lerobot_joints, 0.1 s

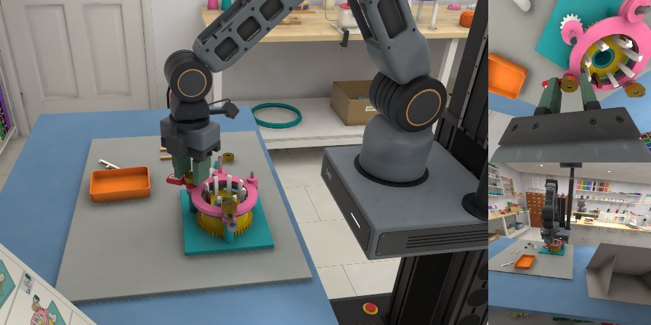R joints -8 24 106 0 51 141, 495 65 111, -1 0 -100, -74 67 1, 33. Torso joints 510. Base. Camera 529 799 573, -15 -84 -52, -99 16 3
{"j1.pos": -8.5, "j2.pos": 23.8, "j3.pos": 105.9, "j4.pos": 0.2, "j5.pos": 50.6, "j6.pos": 140.7, "grip.pos": 35, "t1.pos": 509.7, "forward.pos": 0.0, "left.pos": 0.0, "turn_left.pos": 0.0}

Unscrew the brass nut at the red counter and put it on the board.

{"j1.pos": -8.5, "j2.pos": 23.8, "j3.pos": 105.9, "j4.pos": 0.2, "j5.pos": 50.6, "j6.pos": 140.5, "grip.pos": 0, "t1.pos": 509.7, "forward.pos": 0.0, "left.pos": 0.0, "turn_left.pos": 0.0}
